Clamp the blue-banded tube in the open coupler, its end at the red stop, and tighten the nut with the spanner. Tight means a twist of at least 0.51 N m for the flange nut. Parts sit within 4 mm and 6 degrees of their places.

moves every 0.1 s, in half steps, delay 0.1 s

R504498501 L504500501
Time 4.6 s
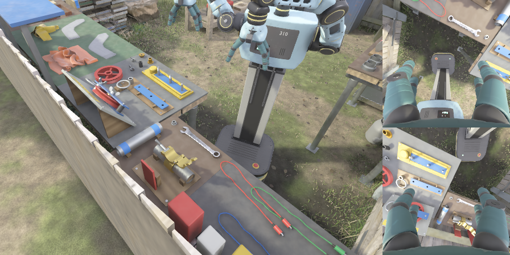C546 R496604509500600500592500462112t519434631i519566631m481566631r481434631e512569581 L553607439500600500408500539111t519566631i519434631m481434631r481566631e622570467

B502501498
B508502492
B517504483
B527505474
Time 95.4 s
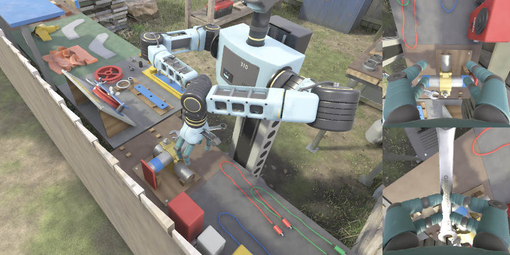C546 R508671411499600498522499403009t519487608i519513609m481513608r481487608e464613474 L506648368500600500428500431070t518543631i519457632m481457631r481543632e579582348

R464502629503580499500e462498622
R464510629503588499500e472498626
R475534606503592499500
R489562572500592500500
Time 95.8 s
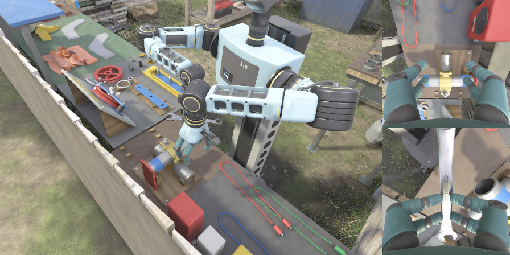C546 R503672430499600499481498402009t519488608i519513609m481513609r481487608e458613492 L506648369500600500428500431070t518543631i519457632m481457631r481543632e579582348

R508590526500584500500
R523606489499570502500
R530606468499550502500
R535598462499530502500
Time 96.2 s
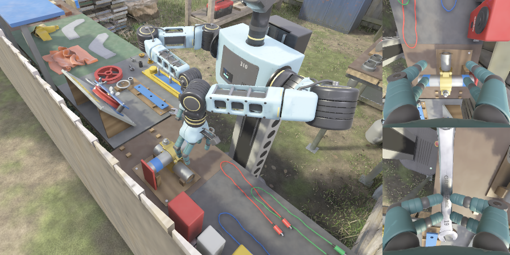C546 R502684437499600499438498422009t519488608i519513609m481513609r481487608e457619498 L506648369500600500428500431070t518543631i519457632m481457631r481543632e579582348

R536580464
R536564466e518536443
R532546469
R528530474i500486488m500484486r500514489
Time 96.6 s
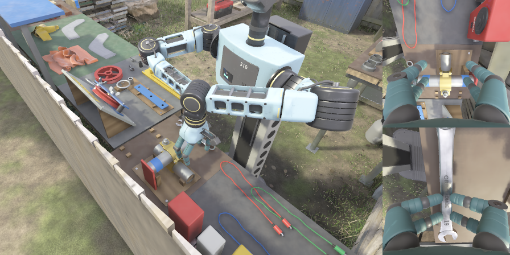C546 R508699431498600500428498431009t519488608i519513609m481513609r481487608e459627487 L506648369500600500428500431070t518543631i519457632m481457631r481543632e579582348

R523518478498500499500
R519510483
R512506490
hold
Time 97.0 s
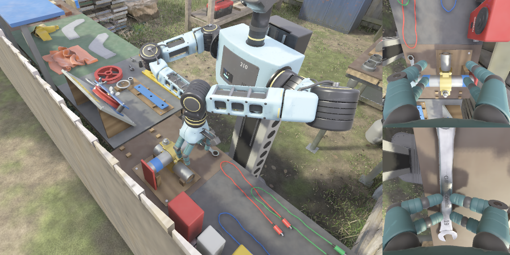C546 R512703427498600499428498431009t519488608i519513608m481513609r481487608e462630482 L506648369500600500428500431070t518543631i519457632m481457631r481543632e579582348

hold
hold
R502498501
hold
hold
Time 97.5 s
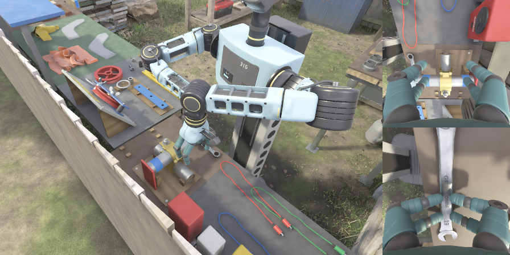C546 R512703426498600499428498431009t519488608i519513608m481513609r481487608e462631481 L506648369500600500428500431070t518543631i519457632m481457631r481543632e579582348

hold
R499500502500500500500t500508494i500488491m500486488r500513491
Rt500503498i500495497m500494496r500506497
Rt500499500i500501500m500501500r500499500
Rt500497500i500503500m500503500r500497500
Rt500495500i500505500m500505500r500495500
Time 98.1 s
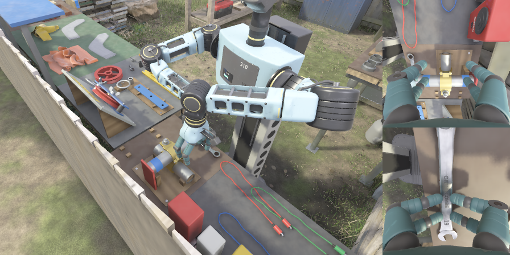C546 R512703426499600499428498431010t519487608i519513608m481514609r481487608e462631481 L506648369500600500428500431070t518543631i519457632m481457631r481543632e579582348

R501500503t500489501i500511501m500511501r500489501
hold
Rt500493501
Rt500497501
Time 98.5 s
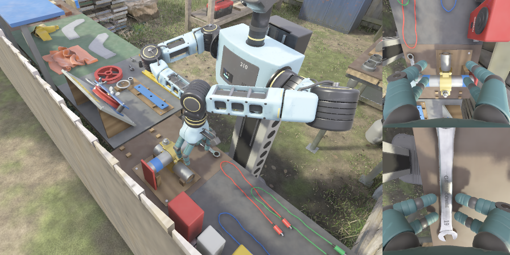C546 R512703426499600499428498431029t519477609i519522609m481523609r481477609e462631481 L506648369500600500428500431070t518543631i519457632m481457631r481543632e579582348

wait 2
R495496507
R488490515
R475474529
R464456540
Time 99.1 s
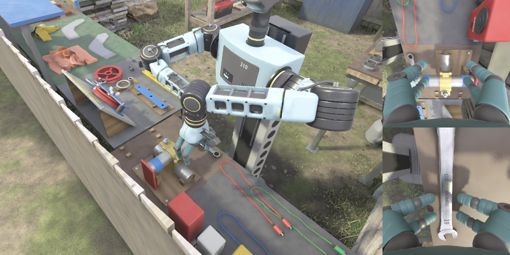C546 R512703427499600499428498431033t519475609i519524609m481525610r481475609e462630482 L506648368500600500428500431070t518543631i519457632m481457631r481543632e579582348

R457428548
R456404550
R460392547
R464392542e490440564
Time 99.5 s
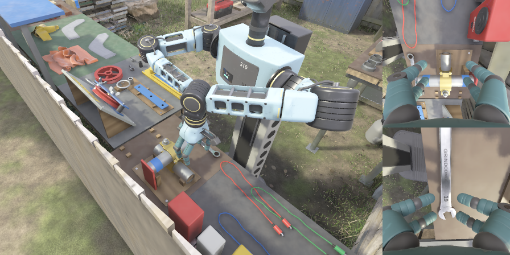C546 R505693434499600498428498431033t519475609i519524609m481525610r481475609e458624493 L506648369500600500428500431070t518543631i519457632m481457631r481543632e579582348

R473412533
R481436523
R489462513502500501500
R495480507
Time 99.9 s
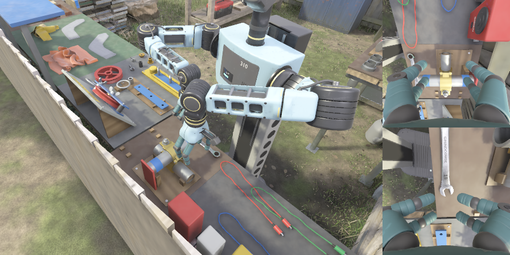C546 R500678439499600498428498431033t519475609i519524609m481525610r481475609e456616502 L506648369500600500428500431070t518543631i519457632m481457631r481543632e579582348

hold
hold
hold
hold
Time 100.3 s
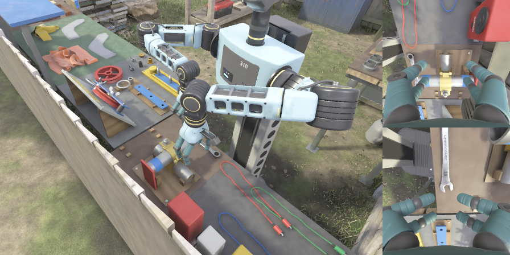C546 R499675440498600499428498431033t519475609i519524609m481525610r481475609e456615503 L506648369500600500428500431070t518543631i519457632m481457631r481543632e579582348

hold
hold
hold
hold
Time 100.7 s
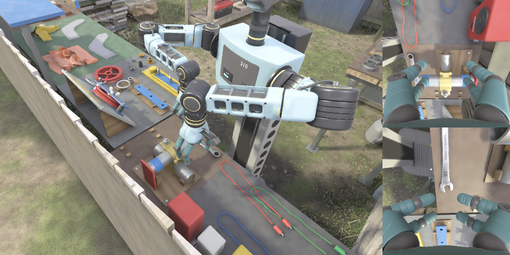C546 R499675440498600499428498431033t519475609i519524609m481525610r481475609e456615503 L506648369500600500428500431070t518543631i519457632m481457631r481543632e579582348

hold
hold
hold
hold
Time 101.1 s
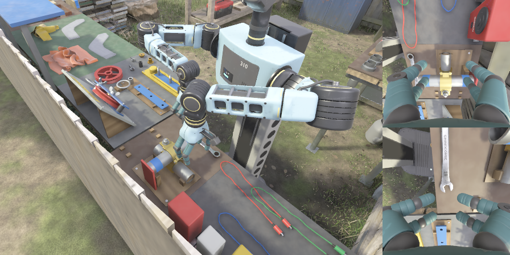C546 R499675440498600499428498431033t519475609i519524609m481525610r481475609e456615503 L506648369500600500428500431070t518543631i519457632m481457631r481543632e579582348

done
